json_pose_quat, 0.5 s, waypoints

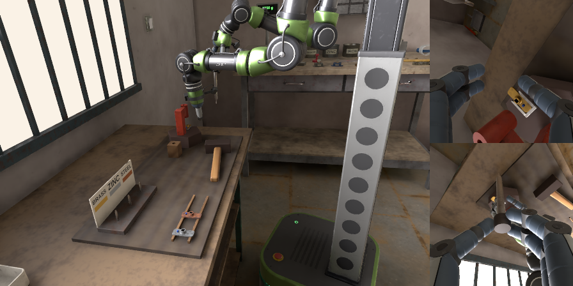R 469 73 1080, 13 37 -92, -92 39 2, 13, tips 0 -16 144, 12 14 146, -12 13 146. L 500 169 923, 34 -56 -76, -53 55 -64, 42, tips 0 30 146, 12 -29 146, -12 -29 146. Base. Camera -171 1097 1300, 50 -76 -42, -85 -52 -6
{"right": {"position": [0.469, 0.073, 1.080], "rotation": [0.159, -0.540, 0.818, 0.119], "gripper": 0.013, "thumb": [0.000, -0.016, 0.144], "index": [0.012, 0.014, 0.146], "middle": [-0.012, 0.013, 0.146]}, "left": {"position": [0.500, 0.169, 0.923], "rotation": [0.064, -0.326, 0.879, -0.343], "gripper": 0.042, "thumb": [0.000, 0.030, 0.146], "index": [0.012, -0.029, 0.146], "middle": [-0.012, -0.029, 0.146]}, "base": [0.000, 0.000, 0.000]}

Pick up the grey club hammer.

{"right": {"position": [0.502, 0.152, 1.120], "rotation": [0.162, -0.486, 0.852, 0.109], "gripper": 0.000, "thumb": [0.000, -0.007, 0.141], "index": [0.012, 0.006, 0.143], "middle": [-0.012, 0.005, 0.143]}, "left": {"position": [0.441, 0.227, 0.923], "rotation": [0.041, 0.047, 0.940, -0.336], "index": [0.012, -0.028, 0.146]}}
